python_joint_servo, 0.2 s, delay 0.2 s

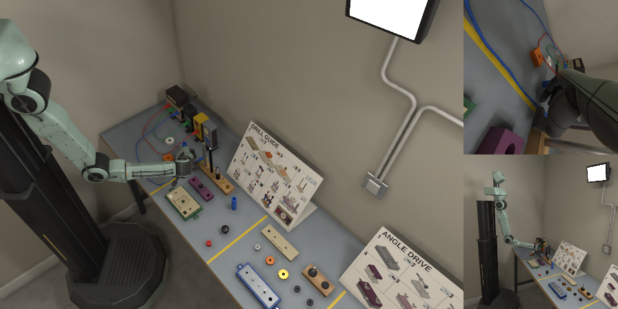R joints -15 6 75 52 -75 -136, 491 283 12, 43 39 -82, -61 79 5, 4, tips 22 39 128, 24 72 130, 8 52 89, -13 48 79. Torso joints 825. Base. Camera 741 -776 1379, -4 63 -77, 100 6 0
arm.servo_j([-0.261, 0.110, 1.316, 0.914, -1.303, -2.369])
arm.gripper.move(0.004)
arm.move_thumb(0.022, 0.039, 0.128)
arm.move_index(0.024, 0.072, 0.130)
arm.move_middle(0.008, 0.052, 0.089)
arm.move_ring(-0.013, 0.048, 0.079)
torso.move(0.825)
base.move(0.000, 0.000, 0.000)

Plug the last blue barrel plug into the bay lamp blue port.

arm.servo_j([-0.261, 0.116, 1.284, 0.920, -1.285, -2.391])
arm.gripper.move(0.005)
arm.move_index(0.024, 0.074, 0.131)
arm.move_middle(0.007, 0.052, 0.090)
arm.move_ring(-0.013, 0.049, 0.080)
